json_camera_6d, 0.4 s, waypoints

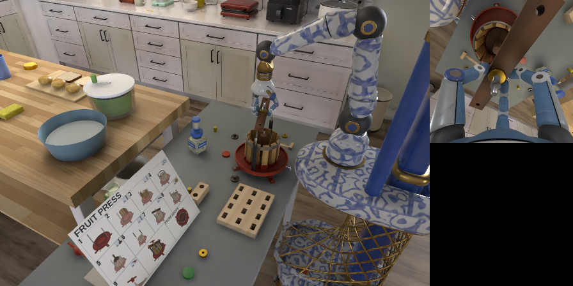R 187 -127 1230, 2 79 61, -97 -14 21, 29, tips 0 -31 146, 12 14 142, -12 14 142. Base. Camera 1703, -1 -79 -61
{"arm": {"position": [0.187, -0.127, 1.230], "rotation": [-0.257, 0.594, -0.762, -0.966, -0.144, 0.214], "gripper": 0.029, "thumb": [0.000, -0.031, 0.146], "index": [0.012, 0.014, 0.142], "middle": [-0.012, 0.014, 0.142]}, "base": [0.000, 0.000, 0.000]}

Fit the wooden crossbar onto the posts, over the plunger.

{"arm": {"position": [0.167, -0.103, 1.218], "rotation": [-0.463, 0.544, -0.699, -0.886, -0.275, 0.373], "gripper": 0.014, "thumb": [0.000, -0.011, 0.139], "index": [0.005, 0.003, 0.136], "middle": [-0.006, 0.003, 0.137]}, "base": [0.000, 0.000, 0.000]}
